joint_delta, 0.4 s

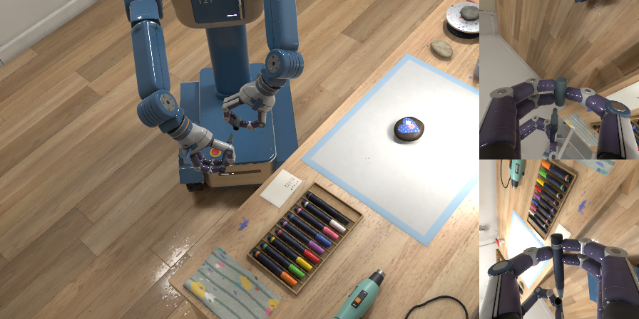R joints 123 -9 47 43 -62 92, 736 0 932, 21 57 -79, -11 -79 -60, 10, tips 0 -16 130, 12 11 130, -12 11 130. L joints 145 -9 89 51 -59 -125, 594 32 920, 7 -57 -82, 22 81 -55, 11, tips 0 16 129, 12 -12 130, -12 -13 131. Torso joints 567. Camera 1429 87 1984, -56 -4 -83, 5 100 -8

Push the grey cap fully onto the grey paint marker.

R486501468490484511490t500514491i500491496m500490495 L488495480509493501489t500487493i500511494m500512493
